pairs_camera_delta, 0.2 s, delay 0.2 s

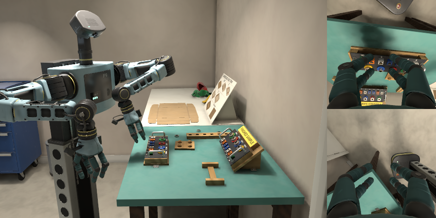R -240 219 935, 3 97 26, -85 -11 52, 38, tips 18 -27 131, 19 27 131, -19 26 131, -19 -26 131. L -112 131 1316, 36 89 26, -9 -25 96, 33, tips 19 24 131, 19 -25 131, -19 -24 131, -19 25 131. Base. Camera 561, -3 -97 -26

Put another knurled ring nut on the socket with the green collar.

R: position x=+6 y=+3 z=-2 rotation rx=+0.1 ry=-0.1 rz=+0.3 grip=+1 thumb thumb_x=+0 thumb_y=+0 thumb_z=+0 index index_x=+0 index_y=+1 index_z=+0 middle middle_x=+0 middle_y=+0 middle_z=+0 ring ring_x=+0 ring_y=+0 ring_z=+0 | L: position x=+6 y=+3 z=-2 rotation rx=+0.2 ry=-0.1 rz=+0.4 grip=-1 thumb thumb_x=+0 thumb_y=+0 thumb_z=+0 index index_x=+0 index_y=+0 index_z=+0 middle middle_x=+0 middle_y=-1 middle_z=+0 ring ring_x=+0 ring_y=+1 ring_z=+0 | base forward=+0 left=-1 turn_left=+0.0
